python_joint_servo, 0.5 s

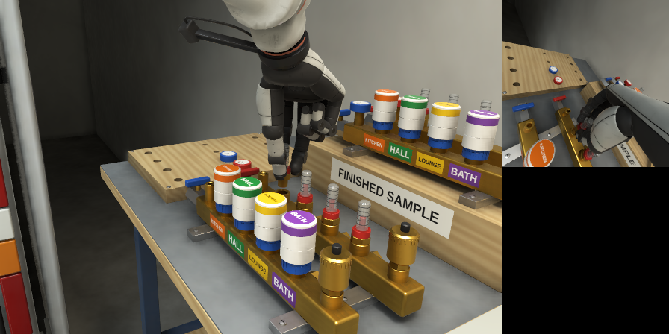R joints 33 16 92 20 65 -93, 624 -220 971, 1 0 -100, 91 41 1, 10, tips 22 51 176, 35 84 178, 8 80 177, -14 61 79, -31 59 72. Torso joints 403. Base. Camera 153 -672 1202, 62 70 -34, 75 -66 2
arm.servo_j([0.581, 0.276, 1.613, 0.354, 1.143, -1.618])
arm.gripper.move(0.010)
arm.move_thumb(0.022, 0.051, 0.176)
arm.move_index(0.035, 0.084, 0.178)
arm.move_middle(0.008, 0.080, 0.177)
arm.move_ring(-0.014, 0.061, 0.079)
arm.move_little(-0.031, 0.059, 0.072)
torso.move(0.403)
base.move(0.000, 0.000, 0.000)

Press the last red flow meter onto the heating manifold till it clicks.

arm.servo_j([0.581, 0.278, 1.618, 0.350, 1.136, -1.616])
arm.gripper.move(0.000)
arm.move_thumb(0.023, 0.072, 0.169)
arm.move_index(0.031, 0.071, 0.173)
arm.move_middle(0.009, 0.072, 0.173)
arm.move_ring(-0.014, 0.062, 0.079)
